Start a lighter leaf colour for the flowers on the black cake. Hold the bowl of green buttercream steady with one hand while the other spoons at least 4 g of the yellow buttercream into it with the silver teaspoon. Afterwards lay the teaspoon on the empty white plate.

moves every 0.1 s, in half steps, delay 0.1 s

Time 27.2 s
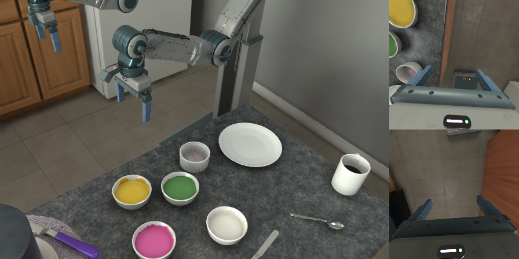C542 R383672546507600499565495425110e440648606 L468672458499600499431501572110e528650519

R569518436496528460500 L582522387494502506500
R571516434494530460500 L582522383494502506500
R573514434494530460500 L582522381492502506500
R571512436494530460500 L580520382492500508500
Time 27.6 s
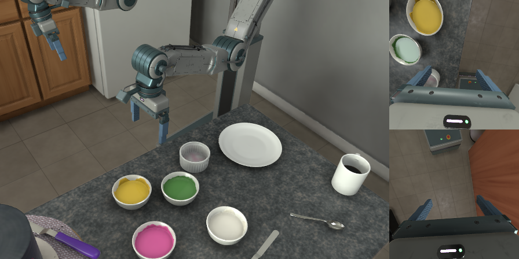C542 R393676536527596494550481416110e440644602 L480677440497600496432501573110e538648509

R567510440494530462500 L580520382492498508500
R563510445494528464500 L578520386493496510500
R552506453496522470500 L569516398491496511500
R538504466497516476500 L557512415491498511500
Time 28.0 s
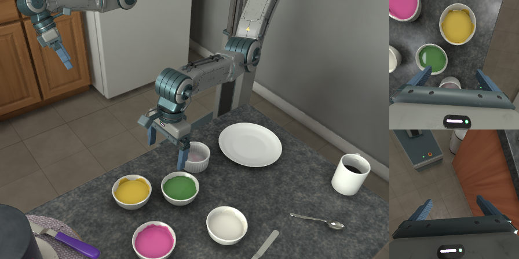C542 R405678525545588486530470410110e441642599 L493681420492599492431500573110e547642499

R523500481497510486500 L541506442
R512500493 L526500465
L513498487
L506496498498498502500
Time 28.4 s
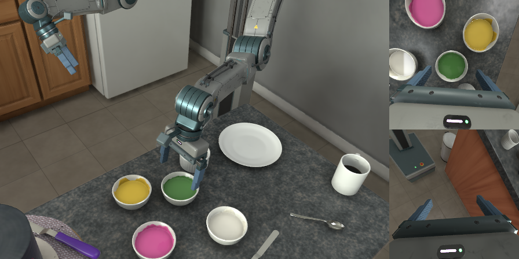C542 R410679520552583481520466408110e442641598 L501683408488599489431500572110e552638494

hold
hold
hold
hold
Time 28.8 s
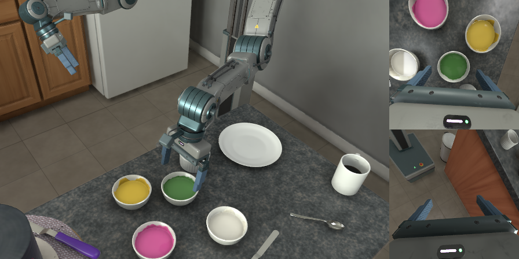C542 R410679520553583481520466408110e442641598 L502683407487598488430500572110e553638494

L500496504
R500496506 L500494506
R500494508 L500492508
hold
hold
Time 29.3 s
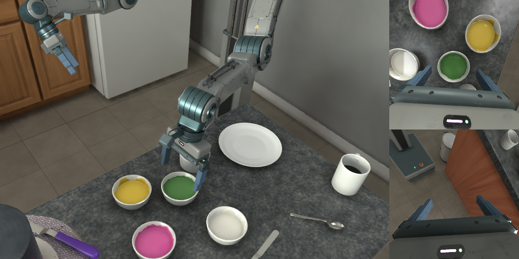C542 R410679520553583481520466408110e442641598 L502683408487598488430500572110e553638494

hold
hold
L500502504
L500512502
L500528502
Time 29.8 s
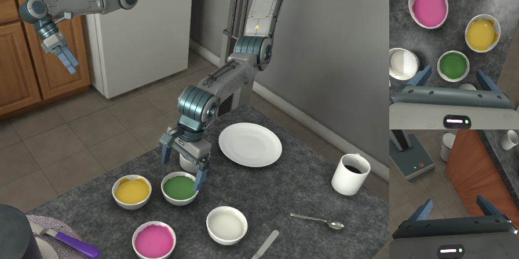C542 R410679520553583481520466408110e442642598 L502683408487598488430500572110e553638494

L500544502
L500554504
L502556504
L502544502
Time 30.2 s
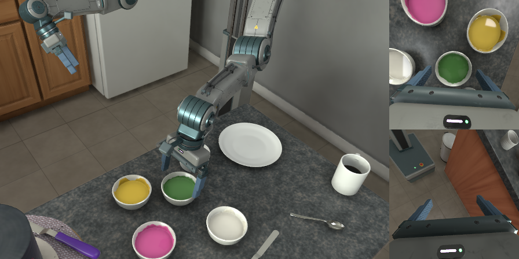C542 R410679520553583481520466408110e442642598 L502690408487598488430500572110e552638494

L502530502
hold
hold
L500498506
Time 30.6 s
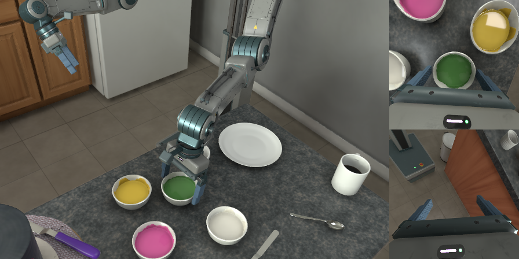C542 R410679520553583481520466408110e442642598 L502696407487598488430500572110e552639495

L500496506500500500482
hold
L500496504
hold
hold
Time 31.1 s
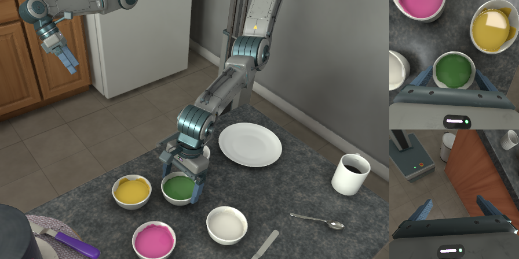C542 R410679520553583481520466408110e442642598 L502696407487598488430500572101e552639495

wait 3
R506498500500502496500 L500492504
R512498491500506492500 L500484506
R525500479499512484500 L497466512
R538500466497518478500 L491450523
R552502453496524470500 L478436543
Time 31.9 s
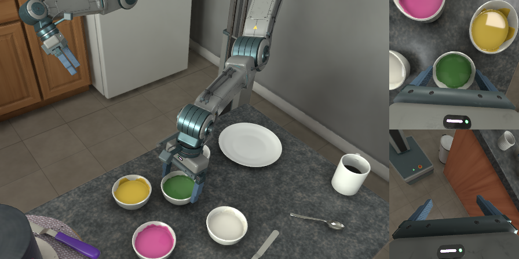C542 R411679519555581479516465408110e442641598 L502695408487599488430499572101e552639495

R559502445496528464500 L463432564
R563504439496530462500 L447440585500502500500
R563504437494530460500 L433454598
R563504437494530460500 L424474608
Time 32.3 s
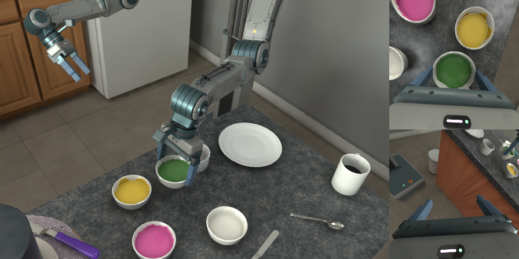C542 R420680510565569469496463407110e444640596 L497685416487598488430500572101e552645499

R563504437496530460500 L418490613
R563502437496532460500 L418502617
R565502436496532460500 L422508616
R563500439496532460500 L428510610
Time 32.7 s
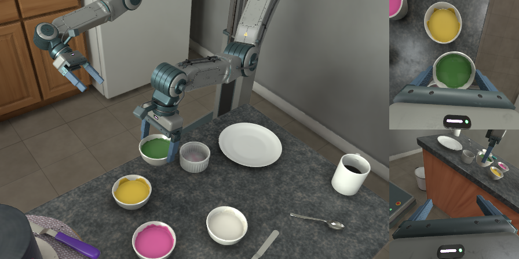C542 R430681498573553456472464411110e447640594 L484683433487598488431500572101e546652508

R565500438496530460500 L435510600500500500500
R563500439494530460500 L450506579
R563500439496532462500 L465504556
R563500439496532462500 L480500533
